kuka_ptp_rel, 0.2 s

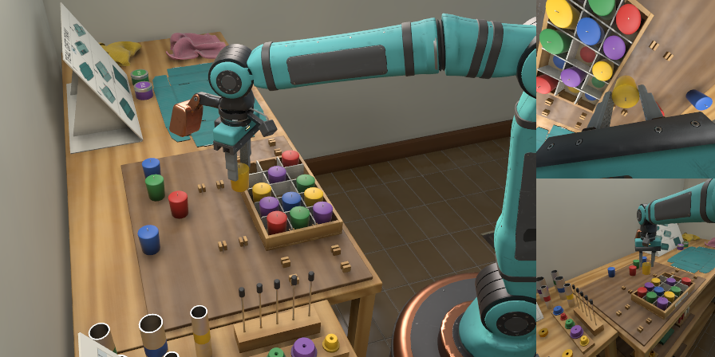R joints 6 3 99 0 78 18, 679 -60 139, 0 0 -100, 40 92 0, 42. Camera 538 885 827, 7 -80 -60, -100 -8 -1

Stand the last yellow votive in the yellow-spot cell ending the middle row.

PTP_REL {A1 4.49, A2 -0.85, A3 0.95, A4 0.01, A5 -0.10, A6 -4.49}
GRIP(38.6)
